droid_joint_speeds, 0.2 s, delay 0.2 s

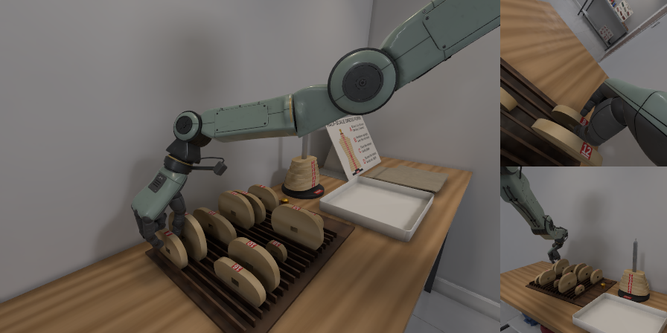R joints -19 46 35 25 -63 -77, 728 294 89, 16 -16 -97, 11 98 -14, 12, tips 20 34 148, 20 78 150, 8 53 89, -13 48 80. Torso joints 741. Camera 285 552 416, 57 -76 -31, -81 -59 -2

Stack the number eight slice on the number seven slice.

[0.00, 0.00, -0.01, 0.00, 0.00, 0.00, 0.97, -0.002, 0.006, 0.000, 0.002, -0.014, 0.001, 0.000, 0.000, 0.000, 0.000, 0.000, 0.000, 0.000]
